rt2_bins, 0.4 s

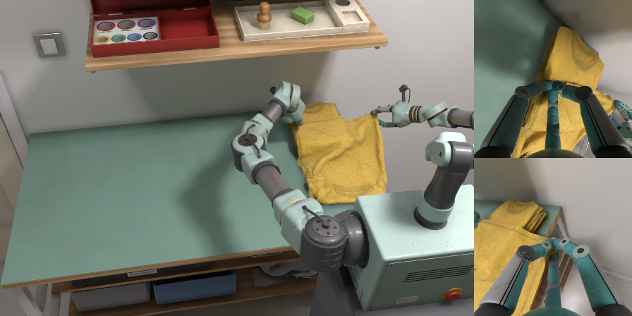R 749 -210 860, 68 56 -47, 12 -72 -69, 0, tips 0 -4 148, 5 4 148, -10 7 148. L 739 97 877, 48 -30 -83, 70 -43 56, 0, tips 0 6 147, 7 -4 148, -7 -4 147. Base. Camera -551 503 1993, 70 -11 -70, -14 -99 1

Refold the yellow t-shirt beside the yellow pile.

0 128 128 128 128 128 128 185 128 128 128 128 128 128 128 128 128 128 123 134 131 110 103 172 128 151 129 151 115 130 106 116 130 128 128 128
